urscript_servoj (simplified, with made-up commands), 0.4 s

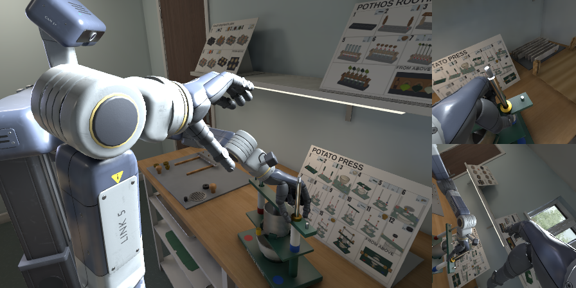R joints 81 70 -5 102 117 -102 -34, 321 -361 539, 67 23 -71, 36 73 58, 96, tips 15 -12 123, 21 106 124, 4 106 125, -13 107 122, -28 104 102. L joints -14 74 -73 66 33 -71 89, 541 -223 226, 3 -39 -92, -100 -5 -1, 22, tips 15 -22 124, 15 -74 125, 6 -44 67, -10 -40 59, -22 -40 54. Torso joints 710. Base. Camera 192 -739 675, 25 90 -37, 96 -28 -6
right: servoj([1.4145, 1.2183, -0.0852, 1.7864, 2.0507, -1.7841, -0.5959])
right: rq_move(0)
right: set_thumb([0.015, -0.012, 0.123])
right: set_index([0.021, 0.106, 0.124])
right: set_middle([0.004, 0.106, 0.125])
right: set_ring([-0.013, 0.107, 0.122])
right: set_little([-0.028, 0.104, 0.102])
left: servoj([-0.2460, 1.2847, -1.2655, 1.1435, 0.5837, -1.2469, 1.5524])
left: rq_move(198)
left: set_thumb([0.015, -0.022, 0.124])
left: set_index([0.015, -0.074, 0.125])
left: set_middle([0.006, -0.044, 0.067])
left: set_ring([-0.010, -0.040, 0.059])
left: set_little([-0.022, -0.040, 0.054])
set_torso([0.710])
set_base([0.000, 0.000, 0.0000])

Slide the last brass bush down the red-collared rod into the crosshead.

right: servoj([1.4148, 1.2178, -0.0850, 1.7875, 2.0510, -1.7840, -0.5956])
left: servoj([-0.2312, 1.3003, -1.2708, 1.1622, 0.6018, -1.2582, 1.5523])
left: rq_move(197)
left: set_index([0.015, -0.072, 0.125])
left: set_middle([0.006, -0.044, 0.073])
left: set_ring([-0.010, -0.040, 0.064])
left: set_little([-0.021, -0.039, 0.059])
set_base([0.000, 0.000, 0.0001])
